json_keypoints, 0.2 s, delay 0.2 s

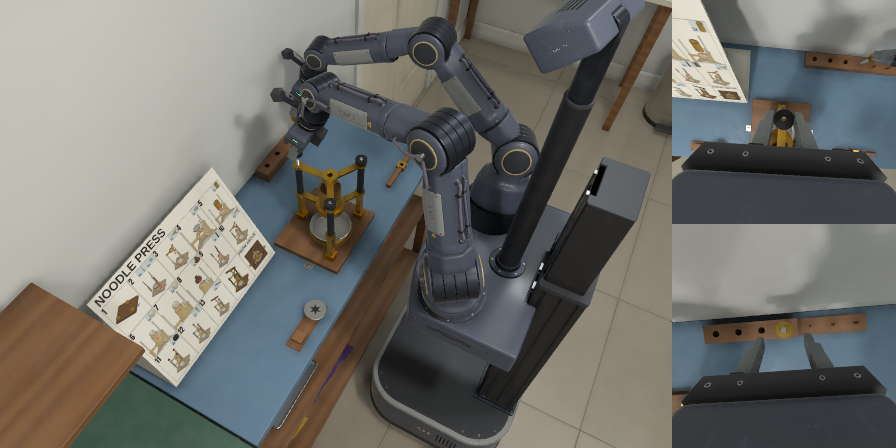R 678 -186 946, 34 0 -94, 0 -100 0, 56. L 516 80 1085, 34 0 -94, 0 -100 0, 28. Base. Camera -28 857 2077, 29 -51 -81, -87 -48 -1
{"right": {"points": [637.1, -185.9, 1058.3, 678.2, -147.7, 945.6, 678.4, -224.1, 945.6]}, "left": {"points": [475.0, 80.2, 1197.8, 516.1, 55.5, 1085.2, 516.1, 103.8, 1085.0]}, "base": [0.0, 0.0, 0.000]}

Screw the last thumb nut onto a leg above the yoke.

{"right": {"points": [637.0, -185.9, 1058.4, 678.1, -147.7, 945.7, 678.3, -224.1, 945.7]}, "left": {"points": [474.2, 79.3, 1193.8, 515.2, 68.7, 1081.1, 515.2, 89.0, 1081.0]}}
